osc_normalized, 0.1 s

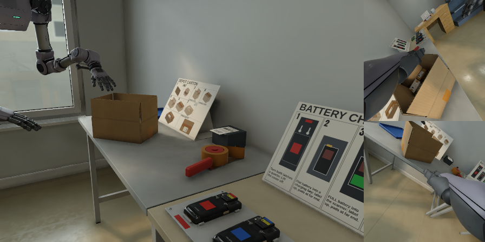R 365 -263 132, -7 8 -99, 61 79 2, 30, tips 56 104 74, 30 143 97, 5 154 102, -20 144 97, -44 122 85. L 373 243 213, 11 -5 -99, -84 52 -12, 29, tips 55 -104 74, 30 -143 97, 5 -154 102, -20 -141 102, -44 -122 85. Base. Camera 1283 -845 434, -36 89 -26, 93 38 1

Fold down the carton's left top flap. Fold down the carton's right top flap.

[0.000, 0.000, 0.000, 0.000, 0.000, 0.000, 0.39, 0.000, 0.000, 0.000, 0.000, 0.000, 0.000, 0.000, 0.000, 0.000, 0.000, 0.000, 0.000, 0.000, 0.000, 0.000, -0.002, -0.002, -0.003, 0.000, 0.000, 0.000, 0.39, 0.000, 0.000, 0.000, 0.000, 0.000, 0.000, 0.000, 0.000, 0.000, 0.000, 0.000, 0.000, 0.000, 0.000, 0.000, 0.000, 0.000, 0.000]
